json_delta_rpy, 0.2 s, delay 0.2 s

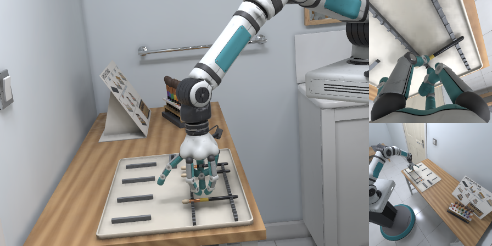R 208 641 56, 0 0 -100, -72 69 0, 20, tips 0 -17 146, -20 7 93, 11 15 147, -11 15 147, -109 -35 131. Base. Camera -679 1520 571, 70 -66 -26, -70 -71 -10

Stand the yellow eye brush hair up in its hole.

{"arm": {"position": {"x": 0.1, "y": -0.1, "z": -10.4}, "grip": 0.12}}
